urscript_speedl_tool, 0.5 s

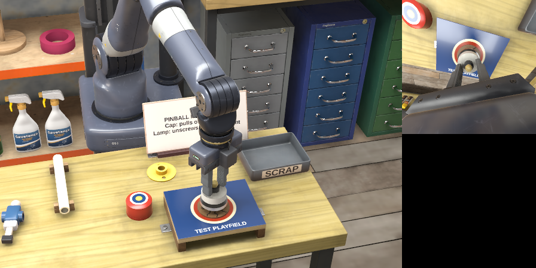R 44 931 1059, 0 100 0, 70 0 71, 33. Camera 1036, 1 60 80, 100 -2 0

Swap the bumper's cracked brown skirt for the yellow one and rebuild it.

speedl(in_tool([0.001, 0.001, -0.001, 0.00, 0.00, 0.16]), a=5)
rq_move(197)
